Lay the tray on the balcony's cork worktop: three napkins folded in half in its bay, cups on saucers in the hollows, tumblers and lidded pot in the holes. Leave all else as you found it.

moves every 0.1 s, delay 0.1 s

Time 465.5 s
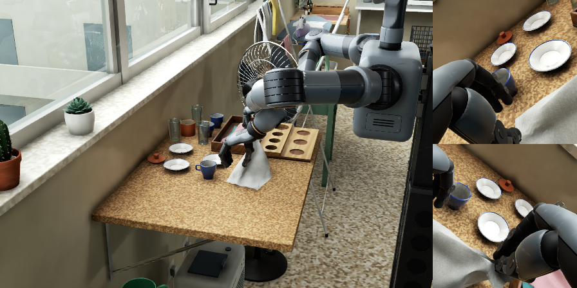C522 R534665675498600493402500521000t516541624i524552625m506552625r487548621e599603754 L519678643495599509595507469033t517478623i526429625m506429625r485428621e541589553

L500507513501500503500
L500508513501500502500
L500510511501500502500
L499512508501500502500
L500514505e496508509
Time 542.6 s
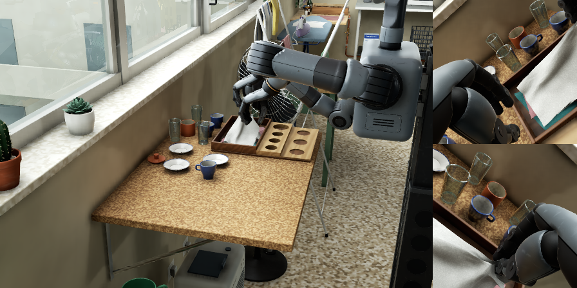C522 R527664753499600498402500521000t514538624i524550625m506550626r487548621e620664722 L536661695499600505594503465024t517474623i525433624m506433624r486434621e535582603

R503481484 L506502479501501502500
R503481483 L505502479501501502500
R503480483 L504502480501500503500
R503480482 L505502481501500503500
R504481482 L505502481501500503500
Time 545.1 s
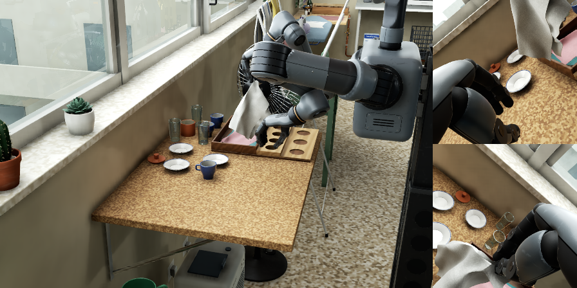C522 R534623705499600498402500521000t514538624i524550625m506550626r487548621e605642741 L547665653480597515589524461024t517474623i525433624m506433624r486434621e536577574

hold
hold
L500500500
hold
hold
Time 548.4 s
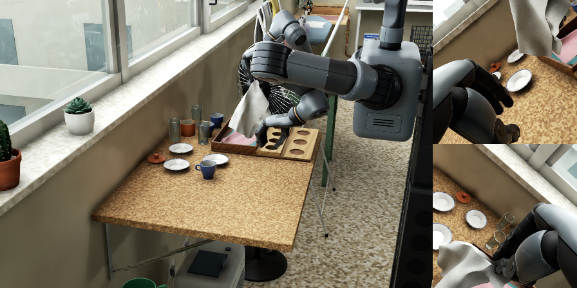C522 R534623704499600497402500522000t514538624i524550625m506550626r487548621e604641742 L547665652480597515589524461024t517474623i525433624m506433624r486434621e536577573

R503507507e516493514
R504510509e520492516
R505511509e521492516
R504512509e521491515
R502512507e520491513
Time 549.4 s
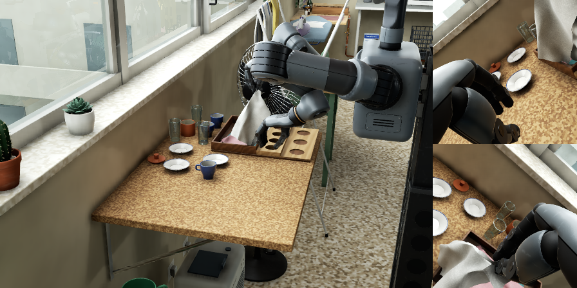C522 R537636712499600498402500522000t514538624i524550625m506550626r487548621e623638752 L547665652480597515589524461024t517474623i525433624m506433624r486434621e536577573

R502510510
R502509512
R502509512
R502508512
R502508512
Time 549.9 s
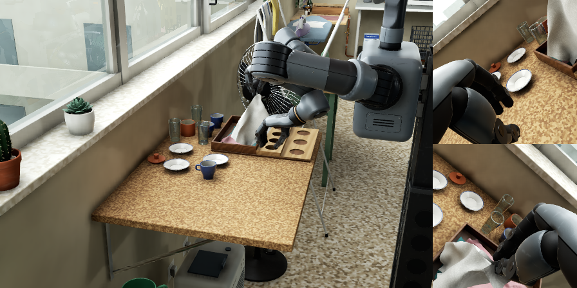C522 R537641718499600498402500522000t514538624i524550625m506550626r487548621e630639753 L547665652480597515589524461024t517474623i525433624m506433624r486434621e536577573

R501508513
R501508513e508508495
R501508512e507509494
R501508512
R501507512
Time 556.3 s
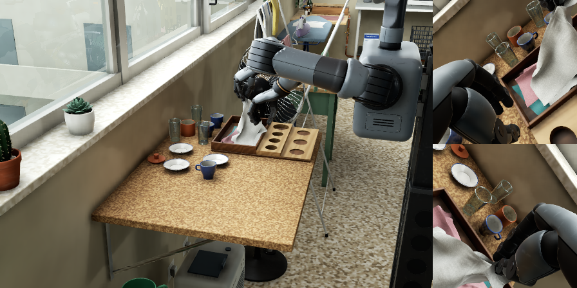C522 R530654747500599512400500496000t514539624i524550625m506550626r487548621e638638754 L544660693498600505593504464024t517474623i525433624m506433624r486434621e536581605

R515497507501508500500
R516497506501508499500
R516498506500509499500
R516498505500509500500
R516499504500509500500
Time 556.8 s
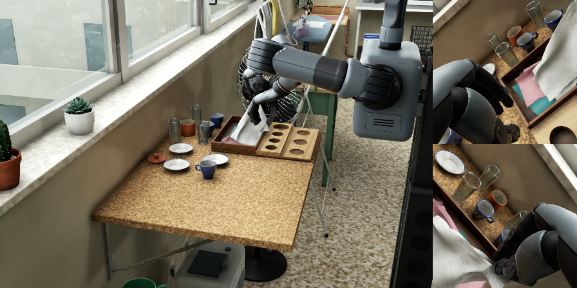C522 R538652751502599512401500512000t514539624i524550625m506550626r487548621e645638754 L544660693498600505593504464024t517474623i525433624m506433624r486434621e536581605

R515499503500509500500
R513499502500508499500
R510500501500506499500
R507500501500504500500
hold
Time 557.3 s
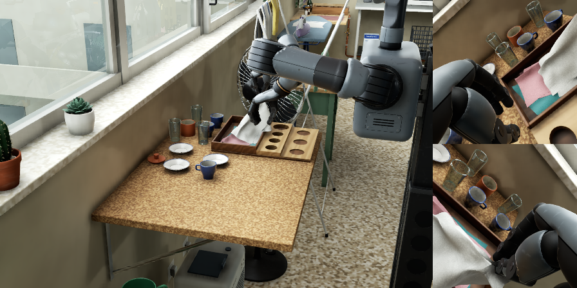C522 R545652752503599512403500525000t514539624i524550625m506550626r487548621e649639753 L544660693498600505593504464024t517474623i525433624m506433624r486434621e536581605

hold
hold
hold
hold
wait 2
R500499499503500498500 L501499498
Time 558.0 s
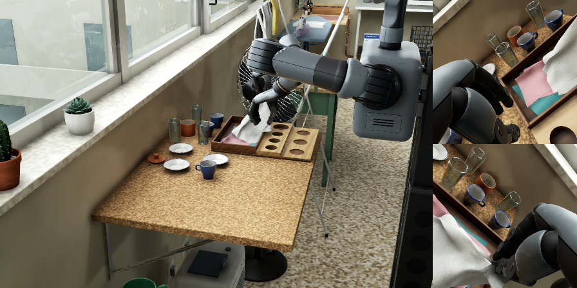C522 R546652752503599511403500526000t514539624i524550625m506550626r487548621e650639753 L544660693498600505593504464024t517474623i525433624m506433624r486434621e536581605

R499499498506500497500 L501499497500500501500
R497498496508499496500 L501499495501501502500
R496498494510499494500 L502500494501501502500
R496498494512499494500 L503499493501501502500
R496498495512499494500 L502499493501500502500
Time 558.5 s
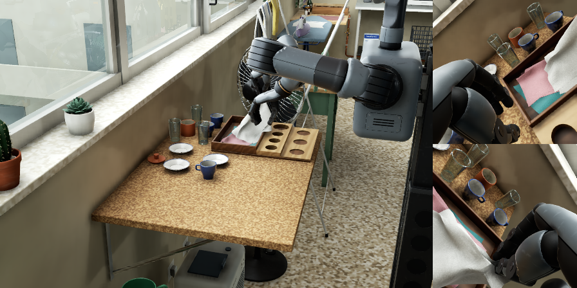C522 R545651751511596525403504526000t514539624i524550625m506550626r487548621e644634756 L545660691495600506592506463024t517474623i525433624m506433624r486434621e536580603

R497497496512499493500 L502499493501500502500
R497497496512499493500 L503499494501501502500
R496498495512498494500 L503499494501501502500
R496498495511498494500 L502500494501501502500
R496498495511499494500 L502500493502501502500
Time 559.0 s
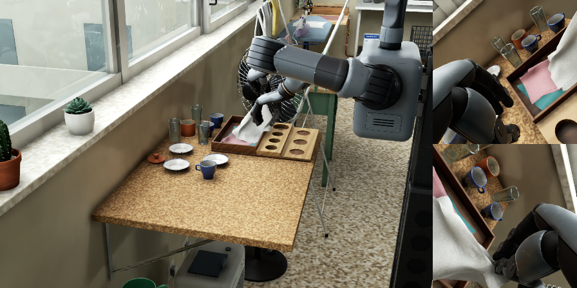C522 R543650749520586547404509525000t514539624i524550625m506550626r487548621e634630758 L546659688491599508592511462024t517474623i525433624m506433624r486434621e536579601

R496499495512499494500 L502499493
R496499495512499493500 L503499493501500502500
R497498495511499493500 L503499494501500502500
R497498496510499494500 L502499495501501502500
R497499496509498495500 L502500495
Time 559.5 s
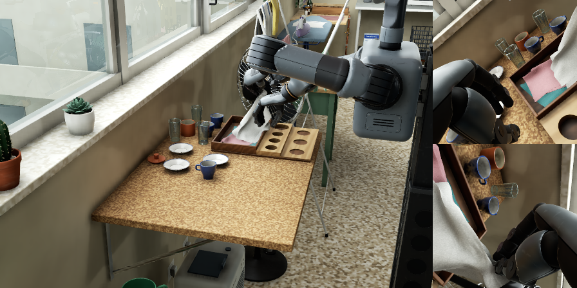C522 R541648748529571564405515526000t514539624i524550625m506550626r487548621e624628758 L547659685488599511591515461024t517474623i525433624m506433624r486434621e536578599

R498500497507499497500 L502500496500500501500
R499500498505500498500 L501500497501500501500
L501500499
hold
hold
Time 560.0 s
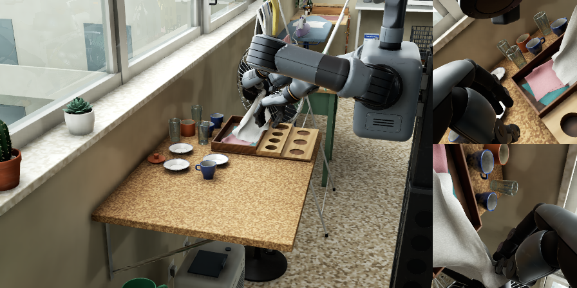C522 R541648747532563571405517527000t514539624i524550625m506550626r487548621e620628757 L547659683486598512590517461024t517474623i525433624m506433624r486434621e536577598

hold
hold
hold
hold
R500497497498500501500 L500500497
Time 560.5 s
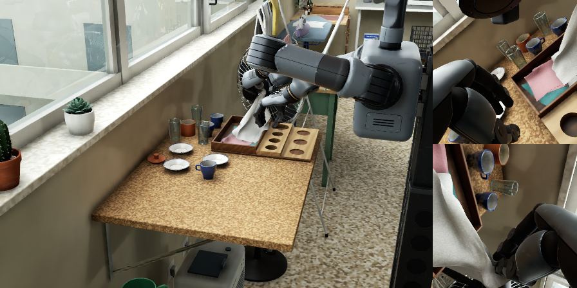C522 R541648747532563571405517527000t514539624i524550625m506550626r487548621e621628757 L547659683486598512590517461024t517474623i525433624m506433624r486434621e536577598

R499494495496500502500 L500501495
R498490491493500503500 L499502492500500501500
R498488489491500504500 L499502489
R498487488491500505500 L499502488
R498488488491501505500e498501499 L498502489
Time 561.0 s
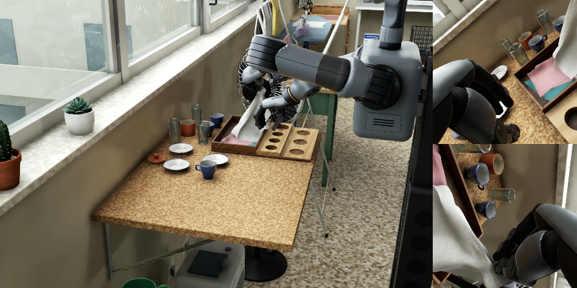C522 R540643742527574562404515525000t514539624i524550625m506550626r487548621e620629756 L547660679486598512590518461024t517474623i525433624m506433624r486434621e535577595

R498488487490501505500 L498502489
R498489487490501505500 L499503489
R499490488490500505500 L499503489500500501500
R499490488490500505500e501500501 L499502490
R499490487490501505500e501493504 L499502490
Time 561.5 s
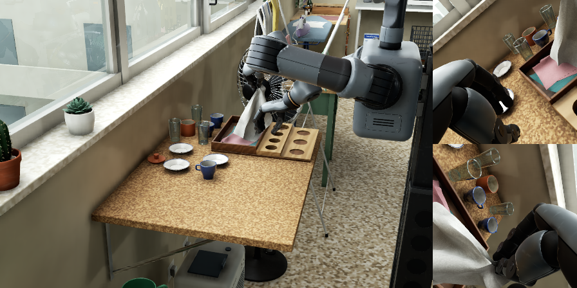C522 R539638734520586546403510523000t514539624i524550625m506550626r487548621e619630755 L546661673485598512590519461024t517474623i525433624m506433624r486434621e535576590

R499490487490501505500e502490505 L499502490
R499491487490500505500e504489506 L499502489
R499491487490499504500e504489506 L499502489
R500491487491499504500e504490505 L499502489500500501500
R500491486491499504500e502496502 L499502490
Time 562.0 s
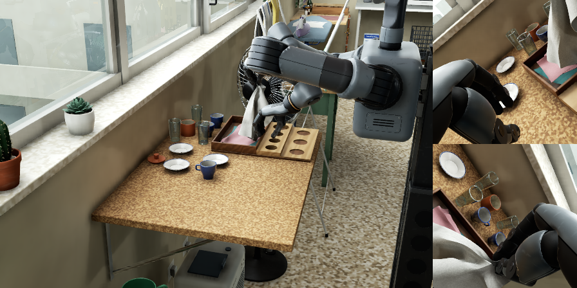C522 R538633727513595530402506521000t514539624i524550625m506550626r487548621e620625758 L546662667484598512590519461024t517474623i525433624m506433624r486434621e535576585

R501492486491499504500 L499502490
R501492486490499503500 L499502489
R501492485490499503500 L499502489
R501493485491499504500 L500503490500500501500
R501494485491498504500 L499502490
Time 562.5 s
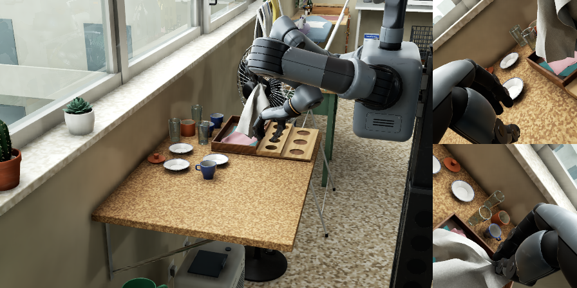C522 R538629718506599513402503518000t514539624i524549625m506550626r487548621e620628757 L545664662483598512590520461024t517474623i525433624m506433624r486434621e536576580

R501496485491498503500 L499502491
R501497485492499503500 L500502491
R500499485493499503500 L500502492
R500500486495498502500 L500501493
R501501487497497501500 L500501495
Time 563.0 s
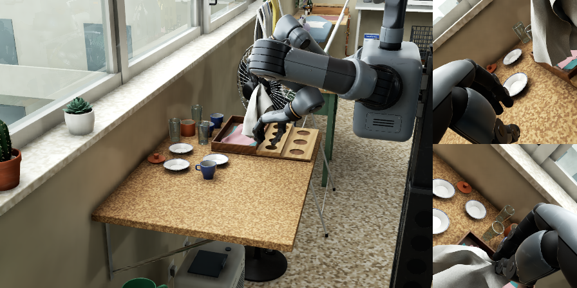C522 R538628710500600499401500515000t514539624i524549625m506550626r487548621e620632755 L545664657483598512590520461024t517474623i525433624m506433624r486434621e536576576

R501501490 L499501496
R500501493499499500500 L500501497
hold
R500500499
hold
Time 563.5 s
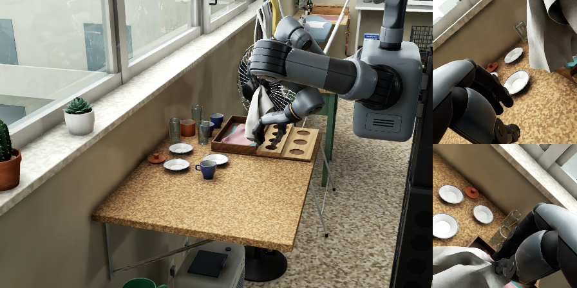C522 R539629706500600498401500513000t514539624i524549625m506550626r487548621e619633754 L545665656483598512590520461024t517474623i525433624m506433624r486434621e536576575

hold
hold
hold
hold
hold
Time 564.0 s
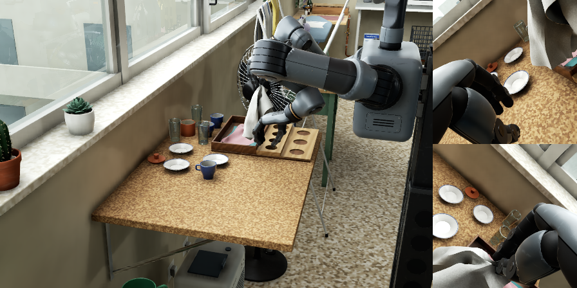C522 R539629706500600498401500513000t514539624i524549625m506550626r487548621e619633754 L545665656483598512590520461024t517474623i525433624m506433624r486434621e536576575

hold
hold
hold
hold
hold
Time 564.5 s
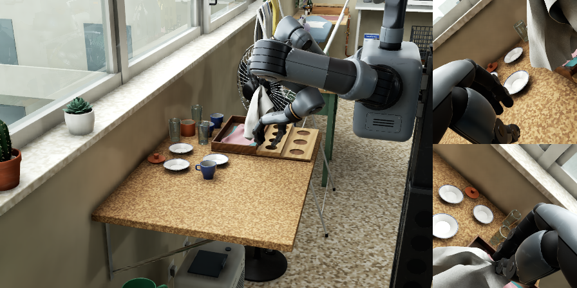C522 R539629706500600498401500513000t514539624i524549625m506550626r487548621e619633754 L545665656483598512590520461024t517474623i525433624m506433624r486434621e536576575

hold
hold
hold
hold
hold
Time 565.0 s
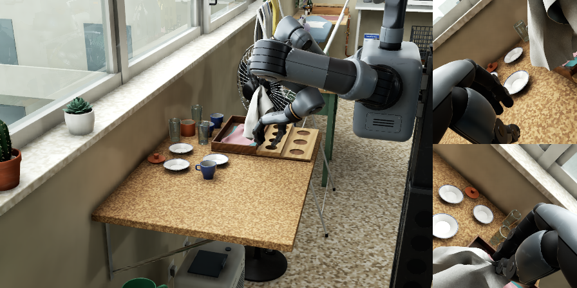C522 R539629706500600498401500513000t514539624i524549625m506550626r487548621e619633754 L545665656483598512590520461024t517474623i525433624m506433624r486434621e536576575

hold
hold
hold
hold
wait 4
R500500500501502499500
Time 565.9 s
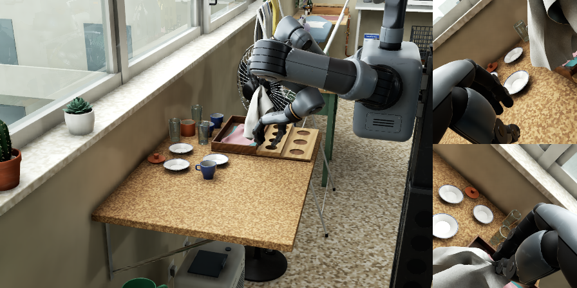C522 R539629706500600498401500513000t514539624i524549625m506550626r487548621e619633754 L545665656483598512590520461024t517474623i525433624m506433624r486434621e536576575

R500500500501505499500
R500500499502508499500
R500499499503511498500e491486504
R500500499503512498500e492478507
R500500500503512498500e493476508
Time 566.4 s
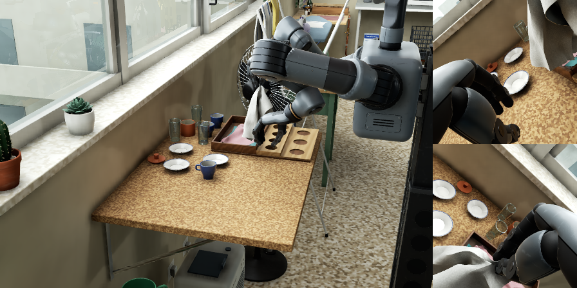C522 R539628706502600501404502527000t514539624i524549625m506550626r487548621e615627755 L545665656483598512590520461024t517474623i525433624m506433624r486434621e536576575

R501500499503511498500e492477506
R501499499502511498500e491477504
R500499499502512498500e489477502
R500500500503512498500e489479501
R500500500503512498500e489481500
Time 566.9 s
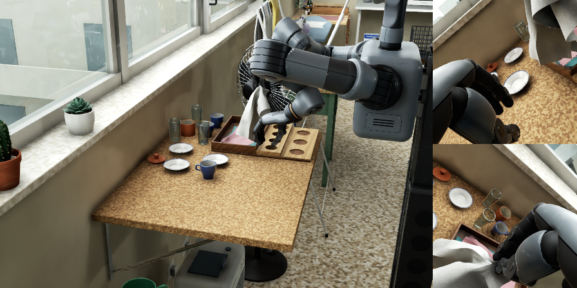C522 R539629706507600505412504547000t514539624i524550625m506550626r487548621e610615757 L545665656483598512590520461024t517474623i525433624m506433624r486434621e536576575

R500500500503512498500e488482499
R500499499503511498500e490476500
R500499499502511497500e490469499
R500499500502512498500e492466499
R500500500503512498500e492466497 Le500499500
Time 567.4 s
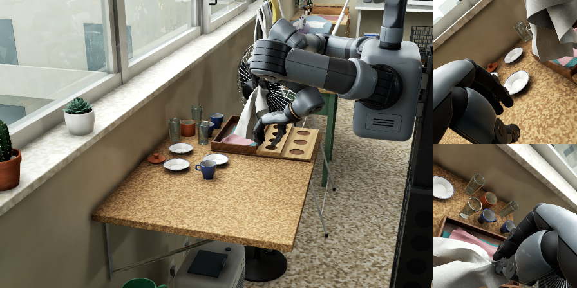C522 R539629706512599508423504564000t514539624i524550625m506550626r487548621e605604757 L545665656483598512590520461024t517474623i525433624m506433624r486434621e536576575

R500500500503512498500e491466494
R500500499503512498500e491468493
R500499500502512498500e491471491
R500499500502512498500e492473491
R500499500503511498500e491474489 L500500500
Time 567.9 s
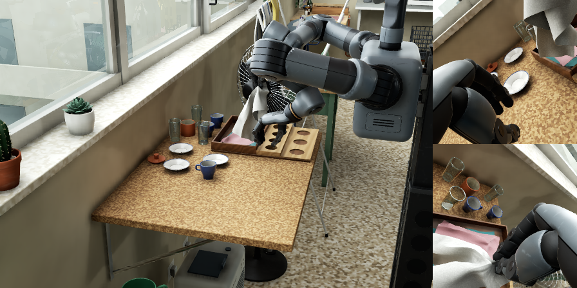C522 R539629706518598509442503581000t515539624i524550625m506550626r487548621e600584753 L545665656483598512590520461024t517474623i525433624m506433624r486434621e536576575

R500499500503511498500e491477489
R500499500502511498500e492482490
R500500499502509498500e493484490
R500500500502507499500
R500499500501504500500e496493494
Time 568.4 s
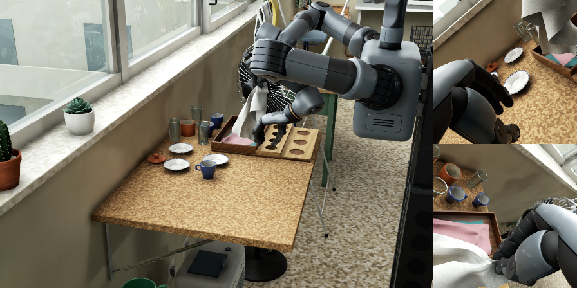C522 R539629706523597510459501591000t515539624i524550625m506550626r487548621e596575748 L545665656483598512590520461024t517474623i525433624m506433624r486434621e536576575

R500499500501502500500e498495497
R500500500e499497498
hold
hold
hold
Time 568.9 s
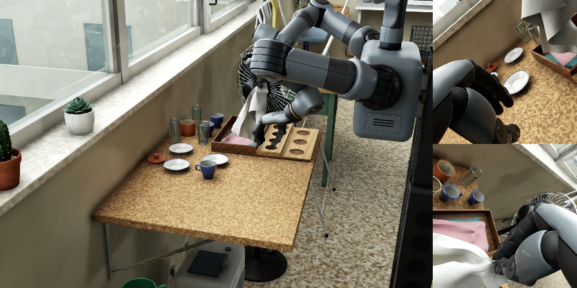C522 R539629706524597510461500592000t515539624i524550625m506550626r487548621e596573747 L545665656483598512590520461024t517474623i525433624m506433624r486434621e536575575

hold
hold
hold
hold
hold
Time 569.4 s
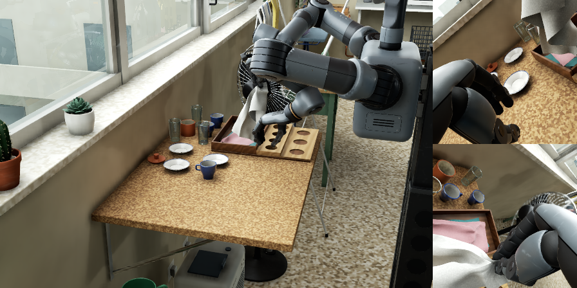C522 R539629706524597510461500592000t515539624i524550625m506550626r487548621e596573747 L545665656483598512590520461024t517474623i525433624m506433624r486434621e536575575

hold
R499501497
R497503494499499500500e496495495
R495505492e495493494
R495506492499499501500e495494494
R495507495499498502500e497496496
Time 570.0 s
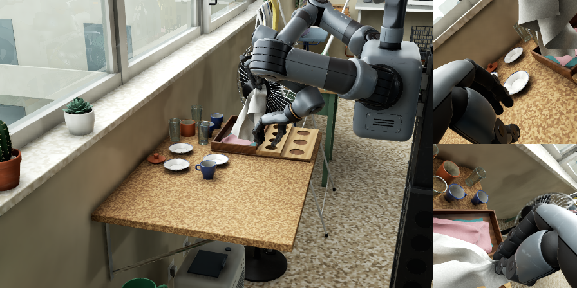C522 R537631703523597510460501592000t515539624i524550625m506550626r487548621e594571745 L545665656483598512590520461024t517474623i525433624m506433624r486434621e536575575

R497508498499497502500e500496498
R499510502499497502500e503497500
R499510504499497503500e506498503
R500510505499496503500e508500506
R501509506499495502500
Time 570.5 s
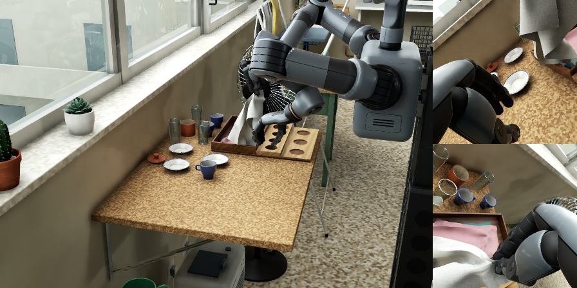C522 R536636704519598509454500589000t515539624i524550625m506550626r487548621e596570746 L545665656483598512590520461024t517474623i525433624m506433624r486434621e536575575

R502507509498494502500
R502506510498494503500
R503505511498494503500
R503504511498494503500
R502504511498494503500
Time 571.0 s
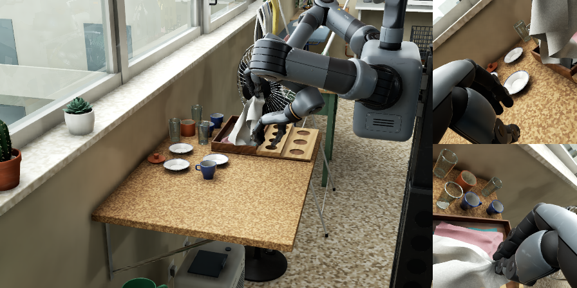C522 R537639709513599508445501583000t515539624i524550625m506550626r487548621e604572752 L545665656483598512590520461024t517474623i525433624m506433624r486434621e536575575

R502505511499493503500
R502505511498492502500
R501505511498491502500
R500504511498491503500
R500505511498492503500
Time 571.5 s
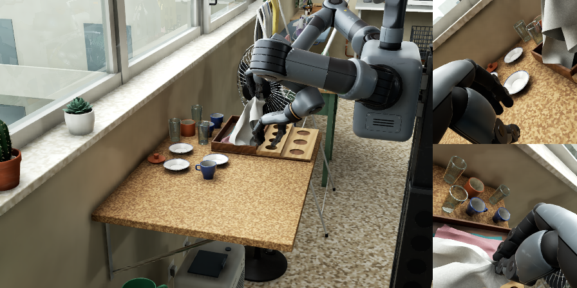C522 R537642715508600506432501574000t514539624i524550625m506550626r487548621e614574757 L545665656483598512590520461024t517474623i525433624m506433624r486434621e536575575

R500505511498492502500
R500505511498491502500
R499504511498491502500
R499504511498491502500
R499504510497490502500
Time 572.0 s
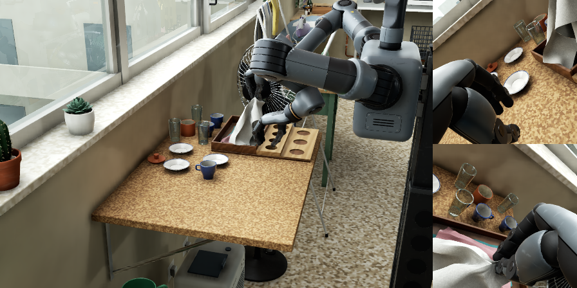C522 R536644721503600503421501562000t514539624i524549625m506550626r487548621e625576760 L545665656483598512590520461024t517474623i525433624m506433624r486434621e536575575

R499504510497490502500
R499505511497490502500
R499505511498490502500
R498504510498491502500
R498503508498492502500
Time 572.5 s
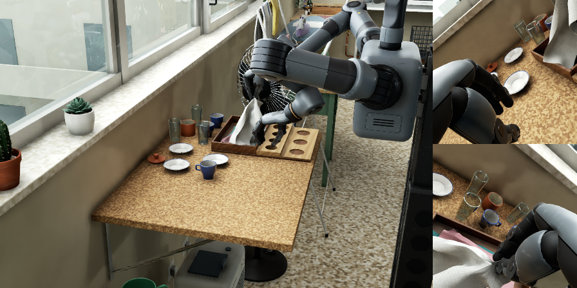C522 R535647726500600499411500546000t514539623i524549624m506551626r487548621e634578761 L545665656483598512590520461024t517474623i525433624m506433624r486434621e536575575

R499503506498494501500
R499502505499496501500
hold
hold
hold
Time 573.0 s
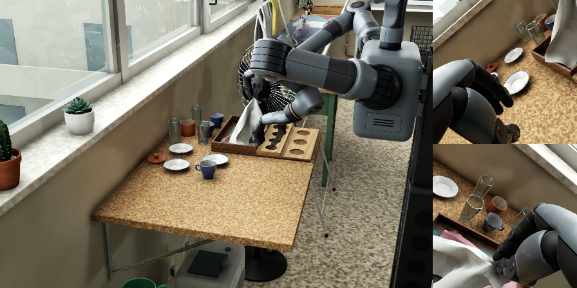C522 R535648728499600498408500540000t514539623i524549624m506551626r487548621e637578762 L545665656483598512590520461024t517474623i525433624m506433624r486434621e536575575

hold
hold
hold
R499500502499499500500
R498502505499498500500
R498503508499497500500
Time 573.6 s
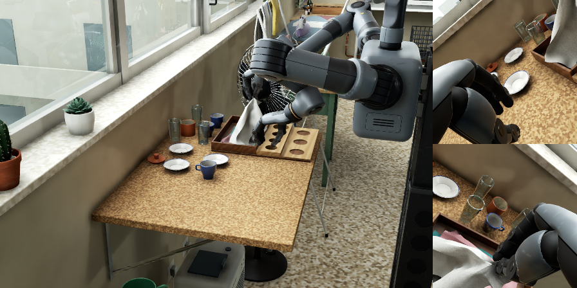C522 R534648729499600497408500539000t514539623i524549624m506551626r487548621e637578762 L545665656483598512590520461024t517474623i525433624m506433624r486434621e536575575

R498504509499496501500
R497504510499495501500
R497504510498495500500
R496504511498496500500
R496505510499496501500
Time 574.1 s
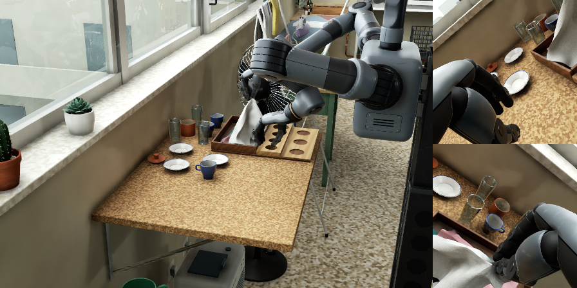C522 R533650734499600494405501532000t514539623i524549624m506551626r487548621e639578762 L545665656483598512590520461024t517474623i525433624m506433624r486434621e536575575

R496505510499496501500
R497504510498496501500
R498503509498496501500
R498503508499496501500
R498503506500497500500
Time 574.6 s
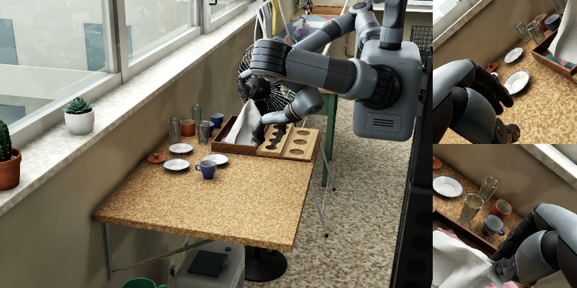C522 R531652739498600491403500523000t514539623i524549624m506551626r487548621e640579762 L545665656483598512590520461024t517474623i525433624m506433624r486434621e536575575

R498502504
hold
hold
hold
hold
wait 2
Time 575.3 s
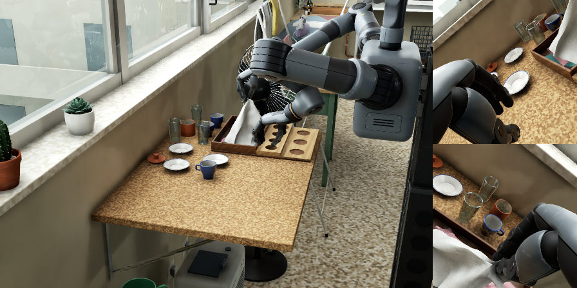C522 R530653740498600492402500522000t514539623i524549624m506551626r487548621e639579762 L545665656483598512590520461024t517474623i525433624m506433624r486434621e536575575

L498500507t500496500i500504500m500504500r500505500
L496500515499499499500
L494500524498498497500t500496500i500504500m500504500r500506500
R500500501499499500500 L492501531497498496500t500497500i500505500m500504500r501506500
L492502534497498496500t500497500m500504500
